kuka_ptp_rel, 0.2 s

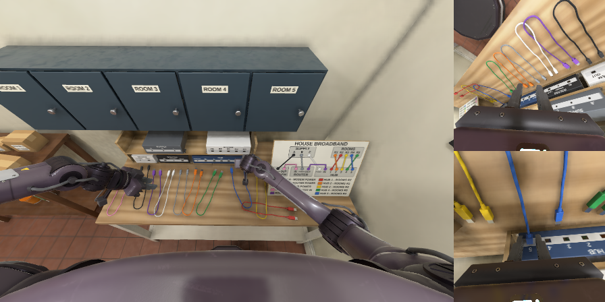R joints 26 20 -50 76 -12 -55 63, 597 -94 53, 55 0 -83, 1 100 0, 25. L joints -28 102 -7 119 -27 1 72, 410 317 184, 32 -33 -89, 72 70 0, 28. Torso joints 785. Base. Head 0 52. Camera 130 2 769, 61 0 -79, 0 -100 0

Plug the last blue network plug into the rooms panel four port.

R: PTP_REL {A1 -1.65, A2 1.27, A3 0.03, A4 5.97, A5 -0.28, A6 -3.54, A7 0.41}
R: GRIP(28.0)
L: PTP_REL {A1 0.09, A2 0.01, A3 -0.09, A4 0.02, A5 0.01, A6 0.00, A7 0.01}
